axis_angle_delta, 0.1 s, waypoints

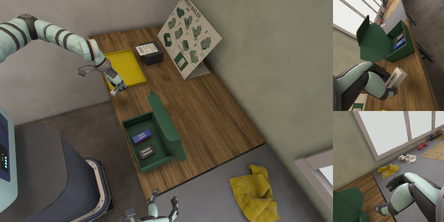R 456 -285 969, 59 65 -47, 67 -72 -16, 47, tips 13 10 104, 18 69 106, 3 69 105. L 456 217 899, 14 11 -98, -60 80 0, 17, tips 13 -23 104, 17 -53 105, 4 -54 105. Base. Camera 365 -293 1557, 32 41 -85, 90 -42 14

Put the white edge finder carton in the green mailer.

right position: 0.0 0.0 0.0; rotation: 0.22 0.95 0.21 0.2; gripper: 4.7; thumb: 0.0 -0.1 0.0; index: 0.0 0.0 0.0; middle: 0.0 0.0 0.0
left position: -0.2 -9.4 0.1; rotation: -0.01 0.00 -1.00 12.5; gripper: 0.3; thumb: 0.2 -1.6 -0.5; index: 0.0 1.0 -0.3; middle: 0.0 0.6 -0.2
base: 0.0 0.0 0.0
